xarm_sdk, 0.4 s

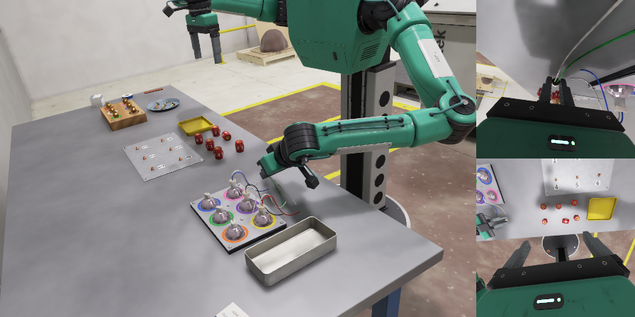R 577 -27 308, 0 0 -100, 0 -100 0, 110. L 593 241 22, -2 -71 -70, 100 -3 0, 16. Camera 1097 952 537, -45 -76 -47, -82 56 -13
right.set_servo_cartesian([577.5, -27.4, 308.2, 179.9, 0.1, 0.0])
right.set_gripper_position(850)
left.set_servo_cartesian([592.7, 241.3, 22.0, 180.0, 45.6, 88.1])
left.set_gripper_position(125)

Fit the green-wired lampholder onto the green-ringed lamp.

right.set_servo_cartesian([577.0, -27.7, 308.6, 179.9, 0.1, 0.0])
left.set_servo_cartesian([593.6, 240.0, 70.5, 179.5, 36.7, 81.6])
left.set_gripper_position(0)
